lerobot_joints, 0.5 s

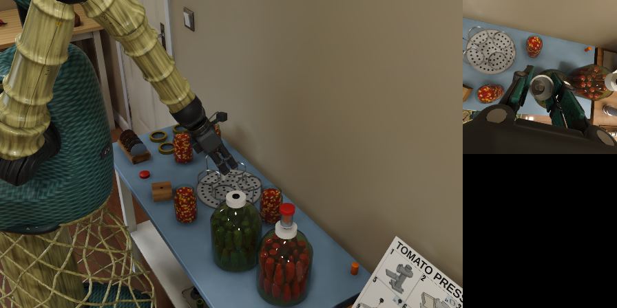R joints 154 4 36 136 76 16 93, 544 58 1071, 39 26 -89, 58 -82 1, 33. Torso joints 674. Camera 837 -1118 1911, -19 81 -56, 98 22 -2
{"j1.pos": 153.9, "j2.pos": 4.0, "j3.pos": 36.1, "j4.pos": 135.6, "j5.pos": 76.1, "j6.pos": 15.6, "j7.pos": 92.6, "grip.pos": 29, "t1.pos": 673.9}

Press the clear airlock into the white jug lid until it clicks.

{"j1.pos": 152.3, "j2.pos": 11.0, "j3.pos": 32.8, "j4.pos": 135.3, "j5.pos": 69.9, "j6.pos": 22.4, "j7.pos": 101.7, "grip.pos": 20, "t1.pos": 674.0}
